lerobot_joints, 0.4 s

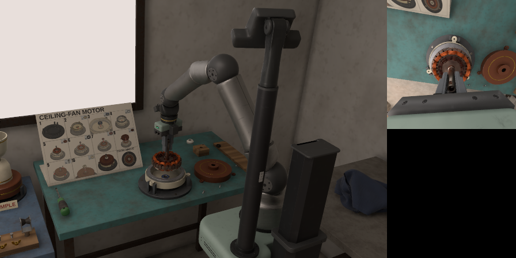R joints -36 27 -25 104 14 51 -10, 520 145 975, 1 1 -100, 26 -97 0, 16. Torso joints 519. Camera -844 798 1748, 79 -45 -41, -47 -88 6
{"j1.pos": -36.1, "j2.pos": 27.1, "j3.pos": -24.6, "j4.pos": 104.1, "j5.pos": 14.3, "j6.pos": 51.2, "j7.pos": -10.1, "grip.pos": 15, "t1.pos": 519.4}

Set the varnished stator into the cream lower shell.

{"j1.pos": -36.2, "j2.pos": 28.0, "j3.pos": -23.8, "j4.pos": 105.5, "j5.pos": 14.9, "j6.pos": 49.0, "j7.pos": -9.9, "grip.pos": 0, "t1.pos": 519.8}
